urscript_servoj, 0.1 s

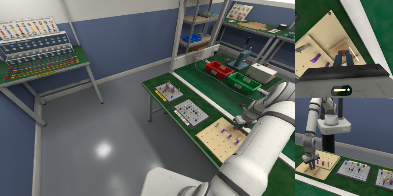R joints 28 56 84 0 41 -47, 608 -287 797, -1 0 -100, 33 -94 -1, 13. Torso joints 518. Base. Camera 1 175 1551, 66 22 -72, 31 -95 0
servoj([0.4819, 0.9803, 1.4640, -0.0024, 0.7069, -0.8136])
rq_move(226)
set_torso([0.518])
set_base([0.000, 0.000, 0.0000])

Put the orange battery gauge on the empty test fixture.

servoj([0.4741, 0.9521, 1.4749, -0.0026, 0.7244, -0.8058])
rq_move(240)
